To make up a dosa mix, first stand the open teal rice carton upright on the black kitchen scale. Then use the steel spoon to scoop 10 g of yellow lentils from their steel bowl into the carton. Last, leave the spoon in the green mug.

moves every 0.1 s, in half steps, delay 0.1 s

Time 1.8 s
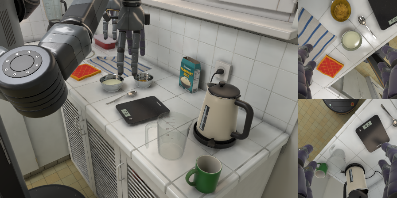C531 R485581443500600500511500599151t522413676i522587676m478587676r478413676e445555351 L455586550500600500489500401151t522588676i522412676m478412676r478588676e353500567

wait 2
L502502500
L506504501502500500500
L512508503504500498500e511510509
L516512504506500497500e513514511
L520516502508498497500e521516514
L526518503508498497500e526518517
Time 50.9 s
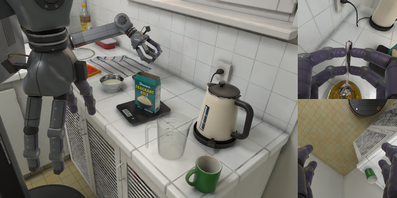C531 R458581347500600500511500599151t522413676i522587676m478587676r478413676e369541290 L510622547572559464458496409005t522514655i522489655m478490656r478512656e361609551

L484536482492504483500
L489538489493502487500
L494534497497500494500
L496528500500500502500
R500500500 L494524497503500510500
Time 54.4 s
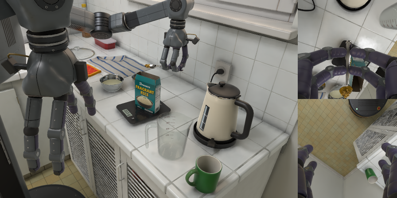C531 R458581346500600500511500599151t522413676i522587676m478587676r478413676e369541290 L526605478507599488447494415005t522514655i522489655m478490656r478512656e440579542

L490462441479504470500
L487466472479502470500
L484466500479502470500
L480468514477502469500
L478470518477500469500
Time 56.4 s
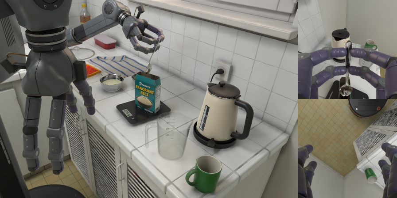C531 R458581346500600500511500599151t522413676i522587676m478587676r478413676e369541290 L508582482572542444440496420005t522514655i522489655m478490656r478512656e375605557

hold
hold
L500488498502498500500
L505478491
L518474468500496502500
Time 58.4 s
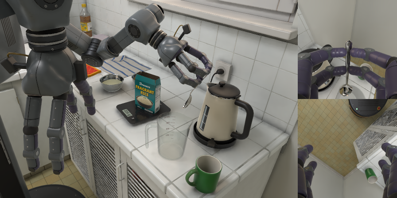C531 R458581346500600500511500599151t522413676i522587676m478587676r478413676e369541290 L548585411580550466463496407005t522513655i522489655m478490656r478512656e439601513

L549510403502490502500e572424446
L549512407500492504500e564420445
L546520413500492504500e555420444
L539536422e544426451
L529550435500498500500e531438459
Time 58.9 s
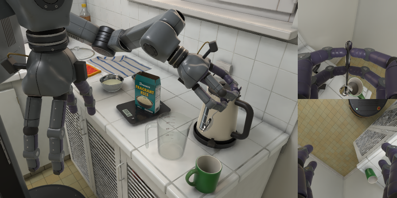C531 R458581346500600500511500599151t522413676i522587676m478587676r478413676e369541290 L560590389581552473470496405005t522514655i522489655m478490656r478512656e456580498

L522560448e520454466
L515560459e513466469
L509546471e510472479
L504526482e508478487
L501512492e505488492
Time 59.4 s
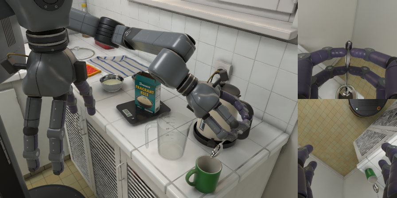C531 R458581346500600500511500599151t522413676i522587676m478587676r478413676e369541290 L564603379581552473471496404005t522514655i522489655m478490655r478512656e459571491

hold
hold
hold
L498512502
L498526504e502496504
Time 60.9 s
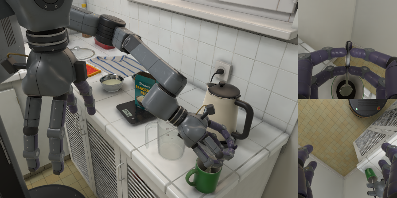C531 R458581346500600500511500599151t522413676i522587676m478587676r478413676e369541290 L560630381581552473471496405005t522513655i522489655m478490655r478512656e460569491

L498508502
hold
hold
hold
L502502502i500502500m500503499r500497499
L502504502t500499500i500501500m500501500r500499500
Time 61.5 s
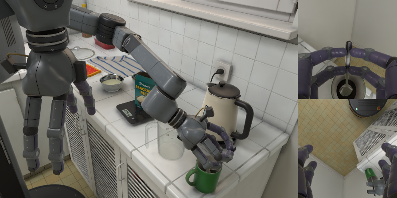C531 R458581346500600500511500599151t522413676i522587676m478587676r478413676e369541290 L560631381581552473470495405005t522513655i522489655m478490655r478512656e460568491

L502504502t500501500i500499500m500499500r500501500
Lt500503500i500498500m500498500r500502500
L500504502t500504500i500496500m500496500r500504500
Lt500507500i500493500m500491500r500508500
L496494502t500514502i500485500m500484500r500515500
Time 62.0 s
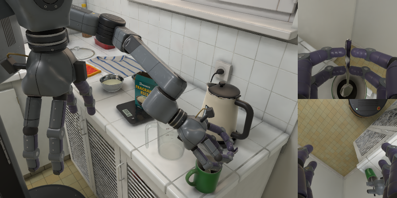C531 R458581346500600500511500599151t522413676i522587676m478587676r478413676e369541290 L560632382581552473470495405014t522518656i522485656m478485656r478516656e460568491

L492484503i500486500m500485500r500514500
L485472506r500509500
L479462508t500502500
L475450507t500500499
L473440509
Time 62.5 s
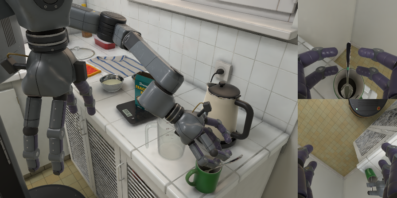C531 R458581346500600500511500599151t522413676i522587676m478587676r478413676e369541290 L556623383581552472470495405040t522530657i522471656m478471656r478529656e461565497

L473428507
L475422507502498500500t500500499
L479420508
L481426506
L487446505
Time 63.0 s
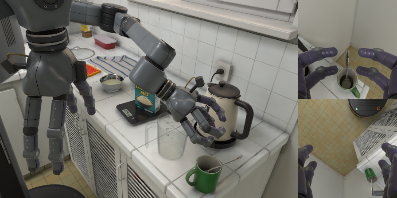C531 R458581346500600500511500599151t522413676i522587676m478587676r478413676e369541290 L549603385581552473471496404039t522530656i522471656m478470656r478529656e462557504

L492468501
L496484500
hold
hold
hold
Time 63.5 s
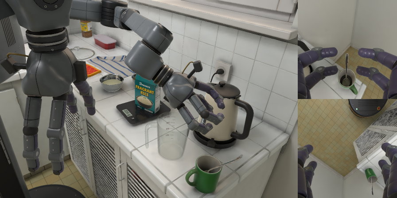C531 R458581346500600500511500599151t522413676i522587676m478587676r478413676e369541290 L548599385581552473471496404039t522530656i522471656m478470656r478530656e462555504

hold
hold
hold
hold
hold
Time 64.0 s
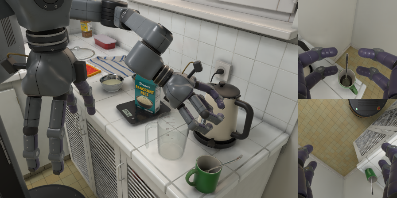C531 R458581346500600500511500599151t522413676i522587676m478587676r478413676e369541290 L548599385581552474471496404039t522530656i522471656m478470656r478530656e462555504

hold
hold
hold
hold
hold
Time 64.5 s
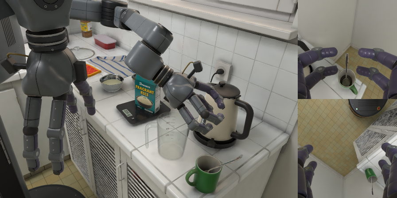C531 R458581346500600500511500599151t522413676i522587676m478587676r478413676e369541290 L548599385581552474471496404039t522530656i522471656m478470656r478530656e462555504

done
